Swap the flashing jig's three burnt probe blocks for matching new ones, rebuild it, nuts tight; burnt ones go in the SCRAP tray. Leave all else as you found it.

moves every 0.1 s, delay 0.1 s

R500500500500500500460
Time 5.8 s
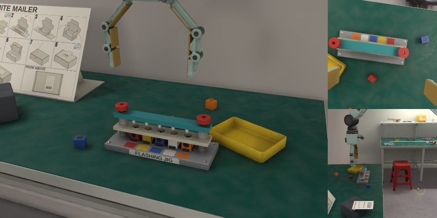C525 R493563438500600500407500537176e429400377

R498499499500510500460
R495499498500525500460
R494498497500534500460
R494498496500536500460
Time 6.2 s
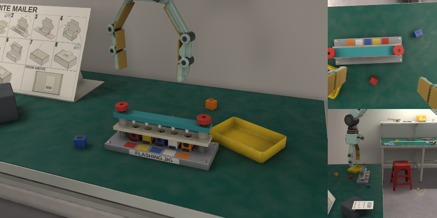C525 R492562438500600500419500558148e428400376

R493498496500536500460
R493498497500536500460
R493499497500536500460
R494498497500536501460
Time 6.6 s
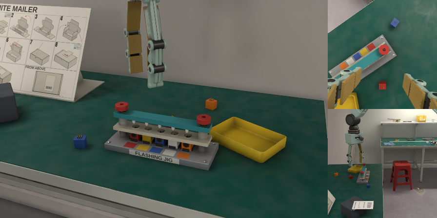C525 R489562436501600500462500592090e426397375

R493498497500536501464
R493498497500536500500
R493498497500536500500
R493498497500536501500
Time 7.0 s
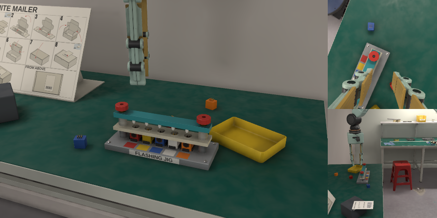C525 R486561435501600500517500599047e425395375

R494499497500536501500
R493499497500536500500
R493498497500536500500
R493498497500536500500
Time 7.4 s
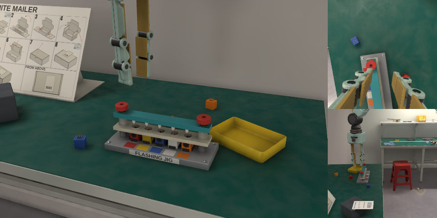C525 R483560433500600500566499575047e423393374

R494498497499536501500
R493498496499536501500
R493498496500536500500
R493498497500536500500
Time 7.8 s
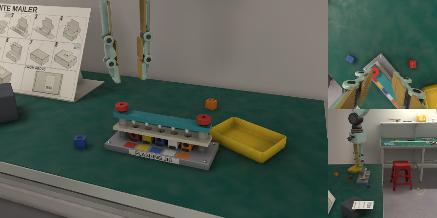C525 R480559432500600500596500529047e421392373

R493498497500536500500
R494499497500536501500
R493498496500536501500
R494498497500536500500
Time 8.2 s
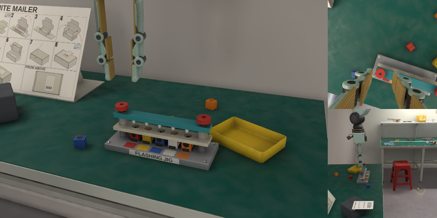C525 R477559431500600500597500474047e419390372

R495498498500526500500
R498499499500512500500
hold
hold
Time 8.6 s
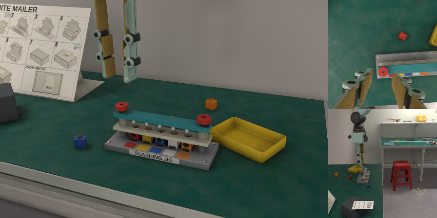C525 R475558430500600500584500445047e418388371

R500502500
R500512498500501500500
R501523497500502500500
R501533497
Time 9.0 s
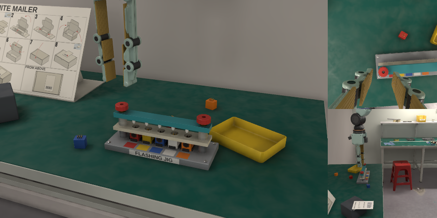C525 R475562429500600500583500444047e419389372

R500536498500501500500
R500529499
R500518500
R500508500
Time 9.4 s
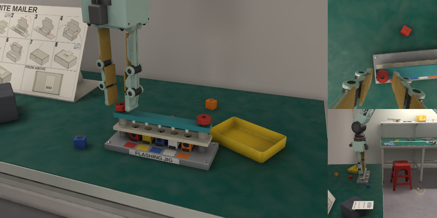C525 R476575428500600500582500443047e424397377

hold
hold
hold
R500500500500500500470
hold
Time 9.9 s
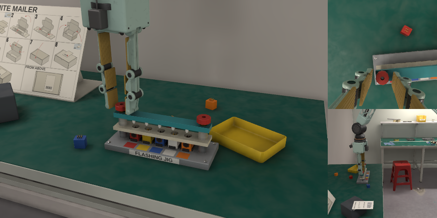C525 R476576428500600500582500443047e425398377

hold
hold
hold
hold
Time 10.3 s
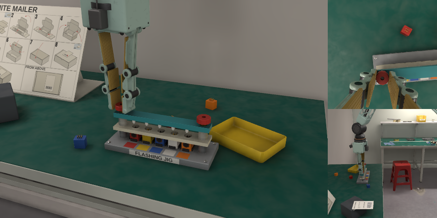C525 R476576428500600500582500443028e425398377

R500500500500497500500
R500500500500483500500
R500500500500468500500
R500500500500461500500
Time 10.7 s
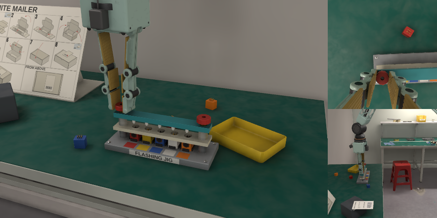C525 R476576428500600500588500452027e425398377

R500500500500460500500
R500500500500460500500
R500500500500461500500
R500500500500461500500
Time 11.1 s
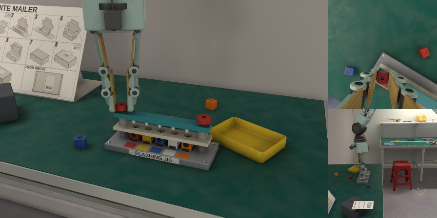C525 R476576428500600500599500511027e425398377

R500500500500460500500
R500500500500460500500
R500500500500461500500
R500500500500461500500
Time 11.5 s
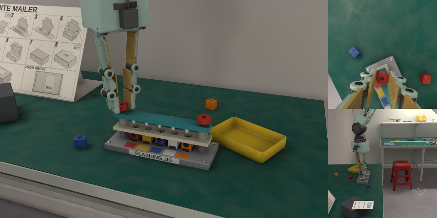C525 R476576428500600500576500565027e425398377

R500500500500460500500
R500500500500460500500
R500500500500461500500
R500500500500461500500
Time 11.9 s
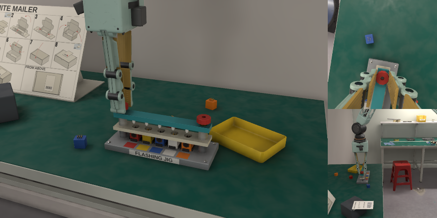C525 R476576429500600500525500597027e425398377

R500500500500460500500
R500500500500460500500
R500500500500460500500
R500500500500461500500
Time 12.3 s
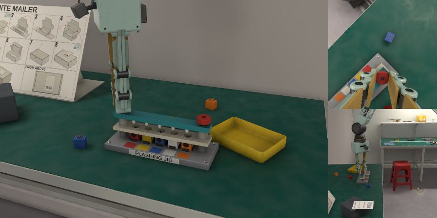C525 R476576429500600500465500594027e425398378

R500500500500461500500
R500500500500460500500
R500500500500460500500
R500500500500461500500
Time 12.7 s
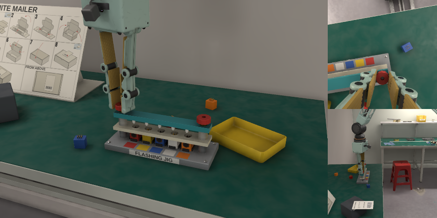C525 R476576429500600500418500557027e425398378

R500500500500461500500
R500500500500460500500
R500500500500460500500
R500500500500461500500
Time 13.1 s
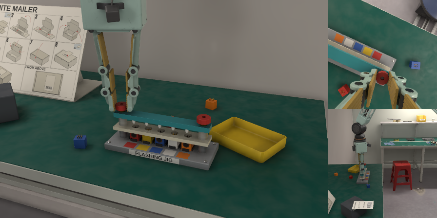C525 R476576429500600500400500500027e425398378

R500500500500461500500
R500500500500460500500
R500500500500460500500
R500500500500460500500
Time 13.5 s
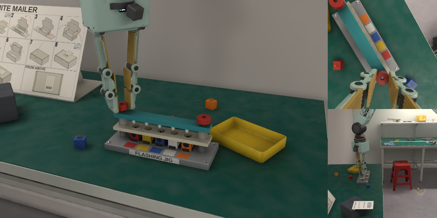C525 R476576429500600500418500443027e425398377

R500500500500461500500
R500500500500461500500
R500500500500461500500
R500500500500460500500
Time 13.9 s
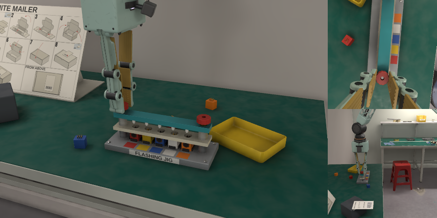C525 R476576429500600500465500406027e425398377

R500500500500460500500
R500500500500460500500
R500500500500461500500
R500500500500463500500
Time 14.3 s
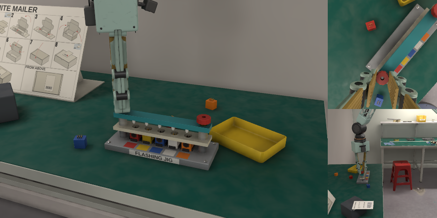C525 R476576429500600500525500403027e425398377

R500500500500476500500
R500500500500491500500
hold
hold
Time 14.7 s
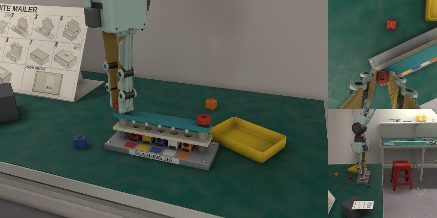C525 R476576428500600500558500419027e425398377

R500500500500501500510
R500500500500505500509
R500500500500519500500
R500500500500534500500
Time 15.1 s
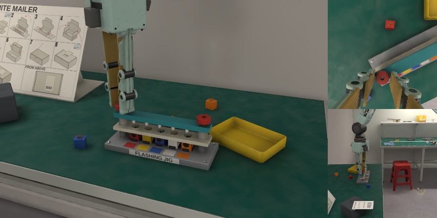C525 R476576428500600500552500415036e425398377

R500500500500540500500
R500500500500540500500
R500500500500540500500
R500500500500539500500
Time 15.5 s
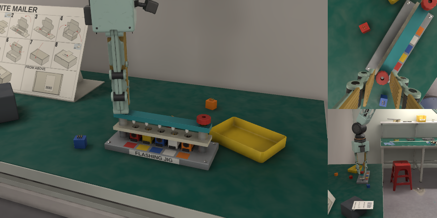C525 R476576428500600500495500400036e425398377

R500500500500539500500
R500500500500540500500
R500500500500540500500
R500500500500539500500
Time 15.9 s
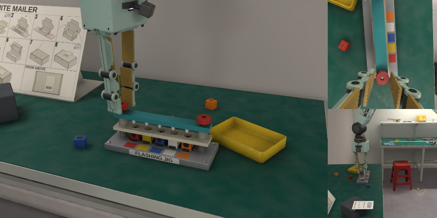C525 R476576428500600500439500421036e425398377

R500500500500539500500
R500500500500540500500
R500500500500540500500
R500500500500539500500
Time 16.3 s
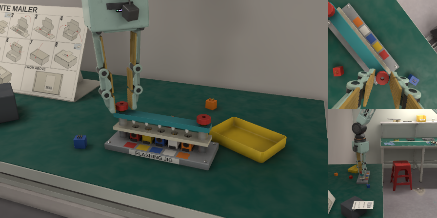C525 R476576428500600500405500470036e425398377

R500500500500539500500
R500500500500539500500
R500500500500540500500
R500500500500540500500
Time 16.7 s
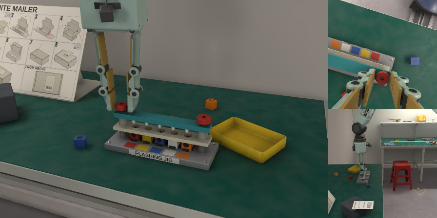C525 R476576428500600500404500529036e425398377

R500500500500539500500
R500500500500539500500
R500500500500539500500
R500500500500540500500
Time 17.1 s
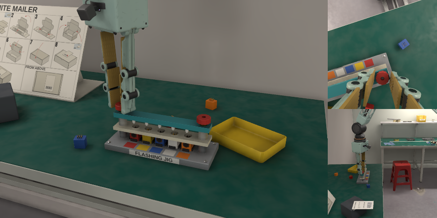C525 R476576428500600500438500578036e425398377

R500500500500540500500
R500500500500539500500
R500500500500539500500
R500500500501539500500
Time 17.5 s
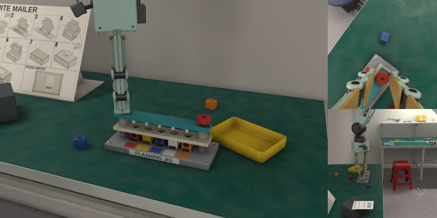C525 R476576428500600499494501600036e425398378

R500500500501540500500
R500500500500540500500
R500500500500539500500
R500500500500539500500
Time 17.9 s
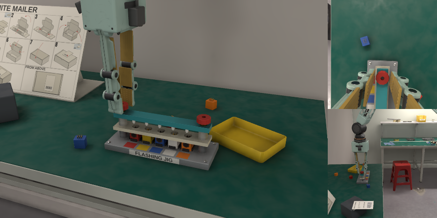C525 R476576429500600500552500585036e425398377

R500500500500540500500
R500501500500540500500
R500500500500539500500
R500500500500539500500
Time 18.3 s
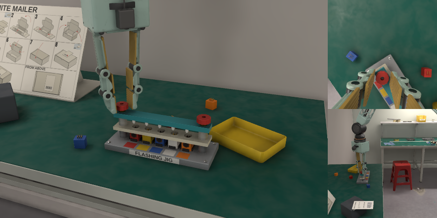C525 R476576428500600500591500541036e425398377

R500500500500539500500
R500500500500540500500
R500500500500540500500
R500500500500540500500
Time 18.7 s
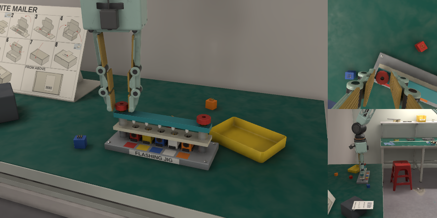C525 R476576428500600500598500481036e425398377

R500500500500536500500
R500500500500521500500
hold
hold
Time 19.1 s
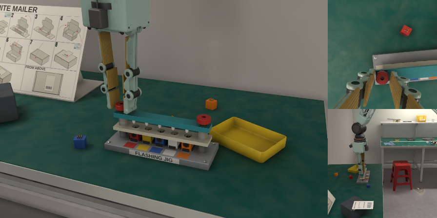C525 R476576428500600500582500443036e425398377

hold
R500500500500498500489
R500500500500495500500
R500500500500481500500
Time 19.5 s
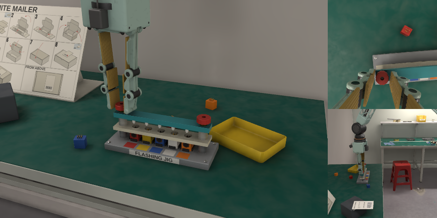C525 R476576428500600500583500445036e425398377

R499500500500467500500
R500500500500461500500
R500500500500460500500
R500500500500460500500
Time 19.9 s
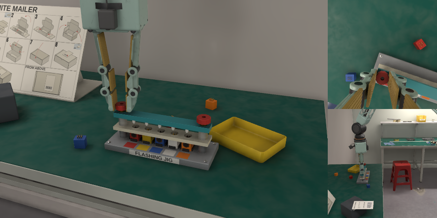C525 R476576429500600500600500490028e425398378

R500500500500460500500
R500500500500460500500
R500500500500460500500
R500500500500460500500
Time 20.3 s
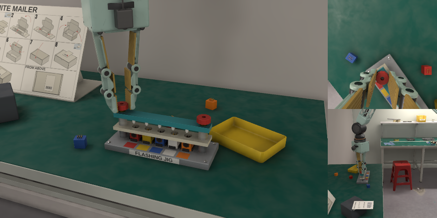C525 R476576429500600500587500549028e425398377

R500500500500461500500
R500500500500461500500
R500500500500460500500
R500500500500460500500
